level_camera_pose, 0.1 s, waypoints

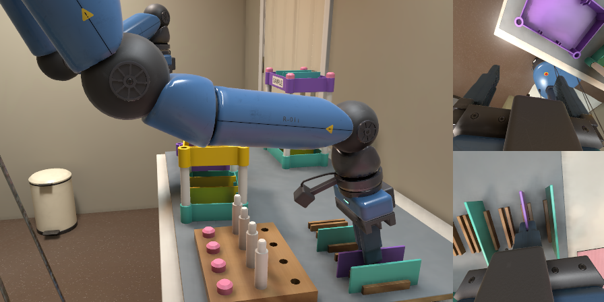R 235 343 549, 25 97 5, 19 0 -98, 3. L -197 177 1137, 0 100 0, 46 0 -89, 94. Base. Camera 394, 0 29 96, 100 0 0
R559586387525597505519500402003 L451544534500600500546500411094 B500500500

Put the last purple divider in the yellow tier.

R557578388525597505518501402000
